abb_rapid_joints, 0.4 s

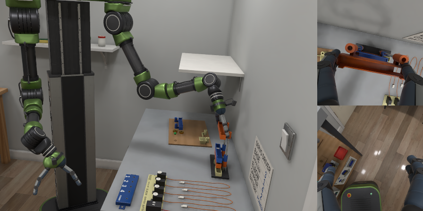R joints 4 -12 95 47 -65 61, 489 -169 810, 50 0 -87, 0 -100 0, 126, tips 0 -88 137, 12 87 139, -12 87 139. L joints 42 24 88 31 -80 109, 559 603 1005, 14 27 -95, 91 -42 1, 126, tips 0 79 143, 12 -75 145, -12 -79 143. Torso joints 715. Base. Camera 1577 -265 1556, -84 42 -33, 43 90 5
T_ROB_R: MoveAbsJ [3.6,-11.8,95.0,47.0,-65.3,61.5], vmax, fine, tool0;
T_ROB_R: g_MoveTo 126.1;
T_ROB_R: Set_thumb [0.0,-88.1,137.5];
T_ROB_R: Set_index [11.5,86.5,138.7];
T_ROB_R: Set_middle [-11.5,87.1,138.6];
T_ROB_L: MoveAbsJ [42.5,23.8,87.6,31.2,-80.1,109.2], vmax, fine, tool0;
T_ROB_L: g_MoveTo 126.1;
T_ROB_L: Set_thumb [0.0,79.2,142.5];
T_ROB_L: Set_index [11.5,-74.9,145.5];
T_ROB_L: Set_middle [-11.5,-79.0,143.4];
Set_torso [714.8];
Set_base [0.0,0.0,0.0];

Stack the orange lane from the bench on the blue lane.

T_ROB_R: Set_thumb [0.0,-88.5,137.2];
T_ROB_R: Set_index [11.5,86.7,139.0];
T_ROB_R: Set_middle [-11.5,87.6,137.9];
T_ROB_L: MoveAbsJ [42.5,21.8,78.0,32.9,-70.3,102.9], vmax, fine, tool0;
T_ROB_L: g_MoveTo 124.5;
T_ROB_L: Set_thumb [0.0,58.2,149.5];
T_ROB_L: Set_index [11.5,-56.9,150.5];
T_ROB_L: Set_middle [-11.5,-61.3,149.4];
Set_base [0.0,-0.1,0.0];
